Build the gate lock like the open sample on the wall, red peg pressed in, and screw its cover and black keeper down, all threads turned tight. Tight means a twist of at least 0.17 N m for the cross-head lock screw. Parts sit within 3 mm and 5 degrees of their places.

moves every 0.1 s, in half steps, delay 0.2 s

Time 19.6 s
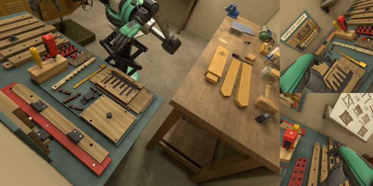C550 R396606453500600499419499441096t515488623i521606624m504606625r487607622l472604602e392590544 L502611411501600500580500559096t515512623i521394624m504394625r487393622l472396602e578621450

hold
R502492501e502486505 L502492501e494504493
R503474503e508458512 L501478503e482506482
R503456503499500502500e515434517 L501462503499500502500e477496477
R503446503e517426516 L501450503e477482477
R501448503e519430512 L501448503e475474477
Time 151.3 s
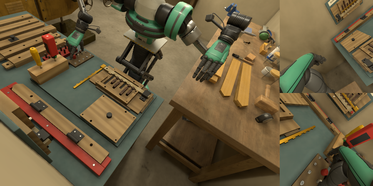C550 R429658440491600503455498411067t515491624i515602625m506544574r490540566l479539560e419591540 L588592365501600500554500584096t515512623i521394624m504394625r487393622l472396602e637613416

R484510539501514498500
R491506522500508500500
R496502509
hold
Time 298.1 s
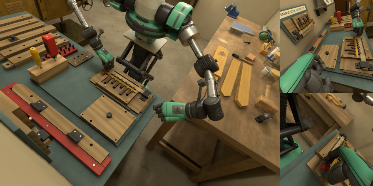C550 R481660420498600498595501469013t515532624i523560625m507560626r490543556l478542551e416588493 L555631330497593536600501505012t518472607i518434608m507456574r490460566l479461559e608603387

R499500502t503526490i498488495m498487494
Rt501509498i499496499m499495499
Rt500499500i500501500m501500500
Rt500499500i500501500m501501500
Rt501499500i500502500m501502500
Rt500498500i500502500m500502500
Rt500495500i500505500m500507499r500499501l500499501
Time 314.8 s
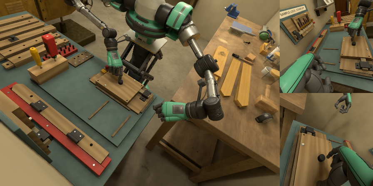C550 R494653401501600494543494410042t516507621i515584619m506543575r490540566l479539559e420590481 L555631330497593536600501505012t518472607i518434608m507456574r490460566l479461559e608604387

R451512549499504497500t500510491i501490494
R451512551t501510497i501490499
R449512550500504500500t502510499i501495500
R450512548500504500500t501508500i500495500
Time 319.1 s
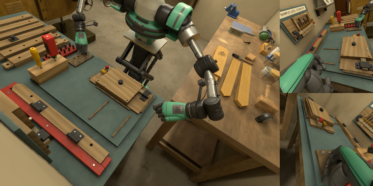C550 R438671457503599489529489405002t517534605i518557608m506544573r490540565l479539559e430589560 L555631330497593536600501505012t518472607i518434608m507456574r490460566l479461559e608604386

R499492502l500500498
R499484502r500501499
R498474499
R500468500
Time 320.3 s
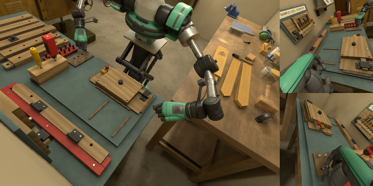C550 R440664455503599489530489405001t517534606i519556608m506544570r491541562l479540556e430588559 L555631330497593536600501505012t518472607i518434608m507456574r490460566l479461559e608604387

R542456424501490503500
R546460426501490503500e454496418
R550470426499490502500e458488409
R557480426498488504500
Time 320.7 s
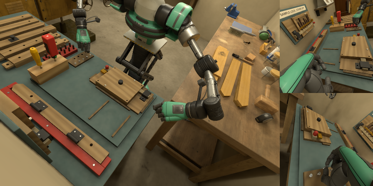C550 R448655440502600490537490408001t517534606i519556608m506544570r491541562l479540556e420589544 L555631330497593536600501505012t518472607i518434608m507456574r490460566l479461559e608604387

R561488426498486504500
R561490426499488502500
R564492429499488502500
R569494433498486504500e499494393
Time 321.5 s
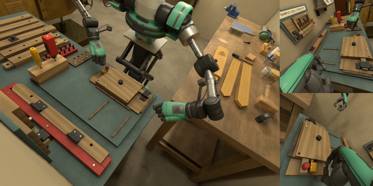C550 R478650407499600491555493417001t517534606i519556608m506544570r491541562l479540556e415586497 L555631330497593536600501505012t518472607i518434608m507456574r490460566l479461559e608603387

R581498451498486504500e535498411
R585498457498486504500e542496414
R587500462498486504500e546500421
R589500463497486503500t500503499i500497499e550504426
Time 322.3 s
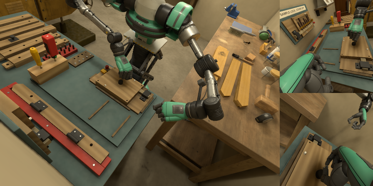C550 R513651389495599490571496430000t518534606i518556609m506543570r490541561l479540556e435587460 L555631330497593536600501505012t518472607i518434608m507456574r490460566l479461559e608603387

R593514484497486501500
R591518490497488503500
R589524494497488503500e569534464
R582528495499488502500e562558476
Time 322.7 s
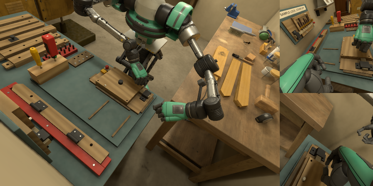C550 R534653385494599489578497437000t518534606i518556609m506543570r490541561l479540556e450590449 L555631330497593536600501505012t518472607i518434608m507456574r490460566l479461559e608603387

R555534497e543568490
R526540500498498499500e523562503
R506532500e508544508
R500516500e503528508
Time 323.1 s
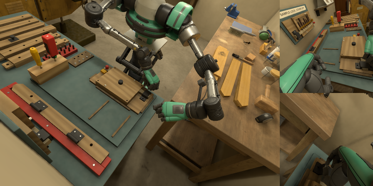C550 R549662384493599488582498442000t518534606i518556609m506543570r490541561l479540556e460603446 L555631330497593536600501505012t518472607i518434608m507456574r490460566l479461559e608603387

R499508502e500516504
hold
hold
hold
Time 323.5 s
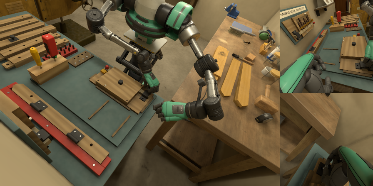C550 R549664384494599487582498442000t518534606i518556609m506543570r490541561l479540556e460606447 L555631330497593536600501505012t518472607i518434608m507456574r490460566l479461559e608603387

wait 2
R500504500
R500508500e503518503
R502508501e504524506
R501506498e504522506
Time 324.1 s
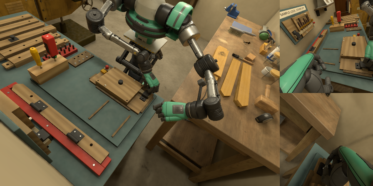C550 R549665384494599487582498442000t518534606i518556609m506543570r490541561l479540556e461608447 L555631330497593536600501505012t518472607i518434608m507456574r490460566l479461559e608603387

R501504498e504518506
R500504500e504518506
hold
hold
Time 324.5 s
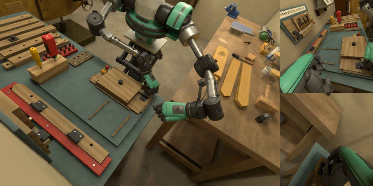C550 R549666384494599487582498442000t518534606i518556609m506543570r490541561l479540556e461612449 L555631330497593536600501505012t518472607i518434608m507456574r490460566l479461559e608603387

R500500500
hold
hold
R499502502e501508503
R499506502e502518505
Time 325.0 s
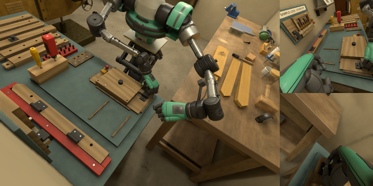C550 R549667384494599487582498442000t518534606i518556609m506543570r490541561l479540556e461613449 L555631330497593536600501505012t518472607i518434608m507456574r490460566l479461559e608603387

R500506500e504520506
R500504500e504516506
R500502500e502508505
Re501504503
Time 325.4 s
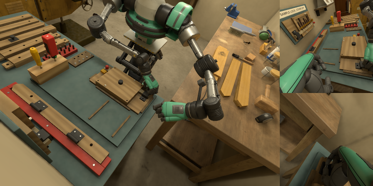C550 R549668384494599487582498442000t518534606i518556609m506543570r490541561l479540556e462616450 L555631330497593536600501505012t518472607i518434608m507456574r490460566l479461559e608603387

hold
hold
Rt500501499i500499499
Rt499500500i500499500
Rt500499500i500501500
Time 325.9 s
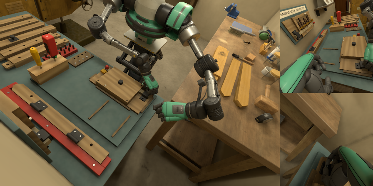C550 R549668384494599487582498442000t518534606i518556609m506543570r490541561l479540556e462617450 L555631330497593536600501505012t518472607i518434608m507456574r490460566l479461559e608603387

Rt500498500i500502500
Rt501497500i500503499
Rt500497500i499503500
Rt500498500i499504500r500500501
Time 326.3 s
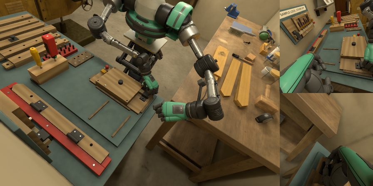C550 R549668384494599487582498442003t518533606i518558609m506543570r490541561l479540556e462617450 L555631330497593536600501505012t518472607i518434608m507456574r490460566l479461559e608603387

Rt500498500
Rt500498500
hold
R497494501
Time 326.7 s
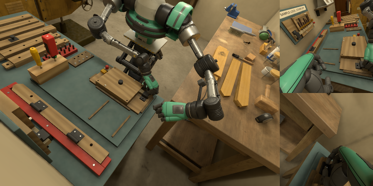C550 R549668384494599487582498442008t518530606i518562609m506543570r490541562l479540556e462617450 L555631330497593536600501505012t518472607i518434608m507456574r490460566l479461559e608603387

R497486501
R499478502t499498501
R499470502
R500474500t499500500m500500501l500500501
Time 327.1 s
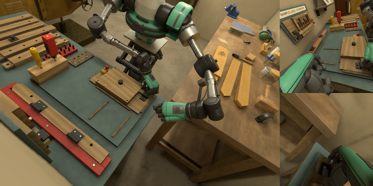C550 R549665384494599487582498442009t518529606i518562609m506543570r490541562l479540556e462616450 L555631330497593536600501505012t518472607i518434608m507456574r490460566l479461559e608603387

Rt500502500i500500499m500500503r500500502l500500502
Rt500503500m500500502
Rm500500502r500500502l500500502
Rm500500502r500500502
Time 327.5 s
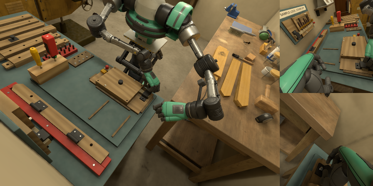C550 R549662384494599487582498442008t517530607i518563608m506543572r490541564l478540557e462615450 L555631330497593536600501505012t518472607i518434608m507456574r490460566l479461559e608603387

R488494504t500498500i500502500m500500502
R465488505500504500500r500499501l501500501
R437482506501508498500
R416476510501510498500l501499501
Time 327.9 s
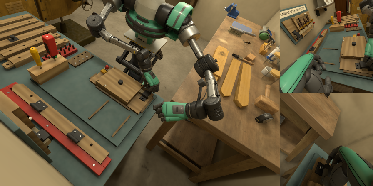C550 R546661384494599487581498441009t517530607i518564608m506543574r490541566l478540559e459614451 L555631330497593536600501505012t518472607i518434608m507456574r490460566l479461559e608603387

R402474516501512498500
R399478519502514496500e423488550
R398484521502514496500e425488556
R398488522502514496500e431490562
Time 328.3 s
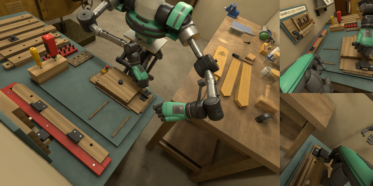C550 R526656387495599488575496434010t517529607i518565608m506543574r490540566l479539560e443613460 L555631330497593536600501505012t518472607i518434608m507456574r490460566l479461559e608603387

R398492527503514497500
R400494532503514497500
R401498539502516496500
R404498543502516496500
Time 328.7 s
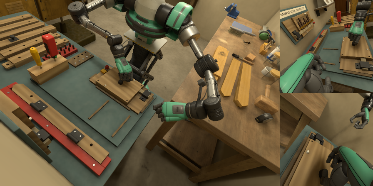C550 R503654393496599489568494426010t517529607i518565608m506543574r490540566l479539560e428611475 L555631330497593536600501505012t518472607i518434608m507456574r490460566l479461559e608603387

R408500549502516496500
R411500554502516496500
R415500560502516496500e468474599
R419500566502516496500
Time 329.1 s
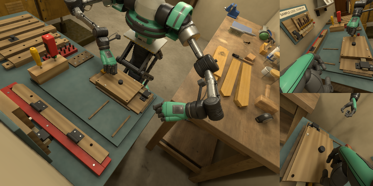C550 R483654404498599490558493419010t517529607i518565608m506543574r490540566l479539560e419609496 L555631330497593536600501505012t518472607i518434608m507456574r490460566l479461559e608603387

R423502570502516496500
R428506574502516496500
R434510581502516496500
R439514585500516496500
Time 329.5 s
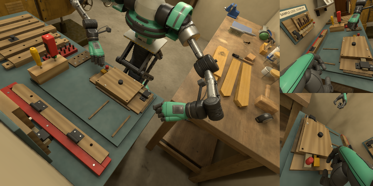C550 R466654420500599490547491412010t517529607i518565608m506543574r490540566l479539560e415602520 L555631330497593536600501505012t518472607i518434608m507456574r490460566l479461559e608604387

R445522585500516496500
R451534586502516496500
R461540579502514496500
R469538565501510498500
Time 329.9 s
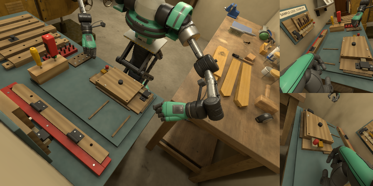C550 R454659438502599489535489407010t517529607i518565608m506543574r490540566l479539560e420592543 L555631330497593536600501505012t518472607i518434608m507456574r490460566l479461559e608603387

R477532549501508498500
R485522535
R492514520500502500500
R497506507500502500500
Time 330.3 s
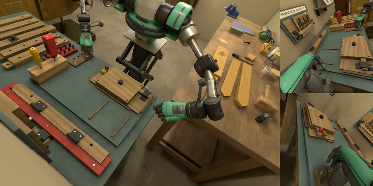C550 R448666450503599489530489405010t517529607i518565608m506543574r490540566l479539560e425585552 L555631330497593536600501505012t518472607i518434608m507456574r490460566l479461559e608604387

hold
hold
R499512502
R497524501
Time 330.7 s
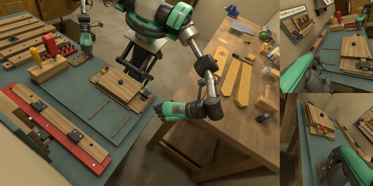C550 R448667451503599489529489405010t517529607i518565608m506543574r490540566l479539560e425585553 L555631330497593536600501505012t518472607i518434608m507456574r490460566l479461559e608603387

R500522500
R500512500
hold
hold
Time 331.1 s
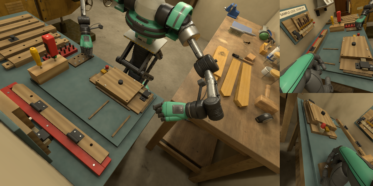C550 R448671451503599489529489405009t517530606i518565608m506543574r490540566l479539560e424587552 L555631330497593536600501505012t518472607i518434608m507456574r490460566l479461559e608603387

R500502500
hold
Rt500502501i500497500
Rt500504501i500495500
Ri500495500
Ri501495500
Rt501502501i501495500
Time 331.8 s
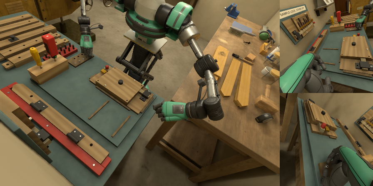C550 R448671451503599489529489405005t517532606i518561608m506543574r490540566l479539560e424587552 L555631330497593536600501505012t518472607i518434608m507456574r490460566l479461559e608604387

Ri501495500
Rt500498500i500499499
Rt500499499i500499498m500500499r500500499l500501499
Rm500500497r500500497l500500498
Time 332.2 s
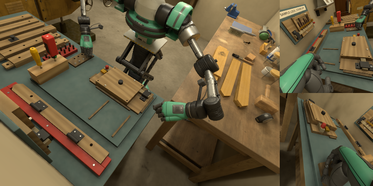C550 R448671451503599489529489405001t517534606i519557609m506543574r490540566l479539560e424587552 L555631330497593536600501505012t518472607i518434608m507456574r490460566l479461559e608603387

Rt500501500i500497499l500500498
Ri500498500m500500497l500500498
R500492500r500501498l500501498
R500482500
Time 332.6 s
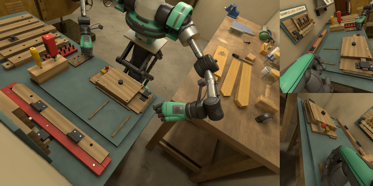C550 R448671451503599489529489405001t517534605i519556608m506543571r490540563l479539558e424587551 L555631330497593536600501505012t518472607i518434608m507456574r490460566l479461559e608603387

R500472500t500501500
R500470500
R500480500
hold
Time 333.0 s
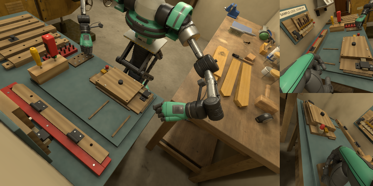C550 R448667451503599489529489405001t517534606i518556608m506543570r490541562l478540556e426584553 L555631330497593536600501505012t518472607i518434608m507456574r490460566l479461559e608603387

hold
R500500500t500502499i500497499
R503498499
R517488485500496500500
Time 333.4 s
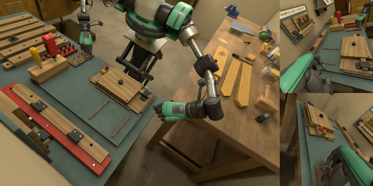C550 R448666451503599489529489405001t517534606i518556608m506543570r490541562l478540556e426584553 L555631330497593536600501505012t518472607i518434608m507456574r490460566l479461559e608603387

R532478470503492499500
R549468455503490499500
R560462445503488499500
R567468439502486501500
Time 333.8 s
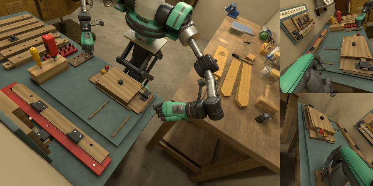C550 R453662447504599490532490406001t517534606i518556608m506543570r490541562l478540556e423588549 L555631330497593536600501505012t518472607i518434608m507456574r490460566l479461559e608603387

R571476439502484501500e470546410
R572484437502484501500e476546401
R572490437500484500500e485544396
R574494437501484498500e494546394
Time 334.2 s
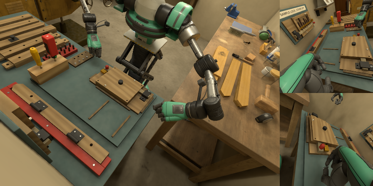C550 R468656433504600493543492410001t517534606i518556608m506543570r490541562l478540556e416599530 L555631330497593536600501505012t518472607i518434608m507456574r490460566l479461559e608603387

R574496437502484501500e504542391
R574496437502484501500e513536391
R574498437500484500500e521528392
R574500437500484500500
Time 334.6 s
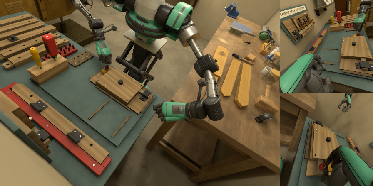C550 R484655419505600495553493416001t517534606i518556608m506543570r490541562l478540556e417608506 L555631330497593536600501505012t518472607i518434608m507456574r490460566l479461559e608603387

R574498437502484501500
R574498437502484501500
R574498437500484500500
R574500437500484500500
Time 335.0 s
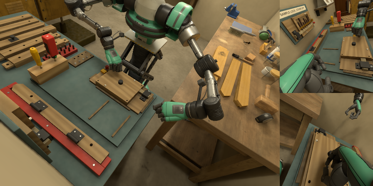C550 R500655405505600498563495423001t517534606i518556608m506543570r490541562l478540556e424612483 L555631330497593536600501505012t518472607i518434608m507456574r490460566l479461559e608604387

R574502437500484500500
R574502437499486502500e564494423
R574502437499486502500
R572504437500484500500
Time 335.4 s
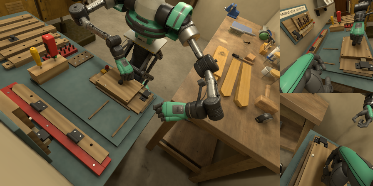C550 R518655390504600500573497432001t517534606i518556608m506543570r490541562l478540556e438613464 L555631330497593536600501505012t518472607i518434608m507456574r490460566l479461559e608603387

R572508437500484500500
R569510438500486500500e585482442
R563514442500486500500e582474449
R542526461e562490471
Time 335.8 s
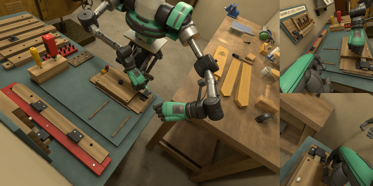C550 R532657378504600502580498440001t517534606i518556608m506543570r490541562l478540556e456611450 L555631330497593536600501505012t518472607i518434608m507456574r490460566l479461559e608603387

R518536482497496501500
R504530495
R498520499
hold
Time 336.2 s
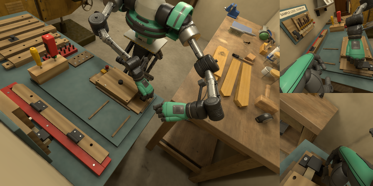C550 R540663370502600503584499445001t517534606i518556608m506543570r490541562l478540556e466610446 L555631330497593536600501505012t518472607i518434608m507456574r490460566l479461559e608603387

hold
R500500500
hold
hold
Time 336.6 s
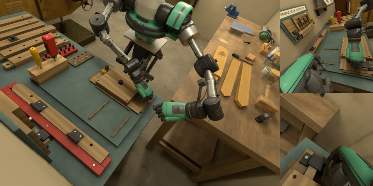C550 R540665370503600502584499445001t517534606i518556608m506543570r490541562l478540556e466611447 L555631330497593536600501505012t518472607i518434608m507456574r490460566l479461559e608603387

R502504501
R502508501
R502508501
R500506500
R500504500
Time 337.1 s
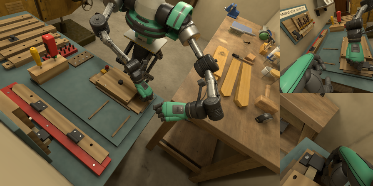C550 R540666370503600502584499445001t517534606i518556608m506543570r490541562l478540556e466612447 L555631330497593536600501505012t518472607i518434608m507456574r490460566l479461559e608603387

R500504500
hold
hold
hold
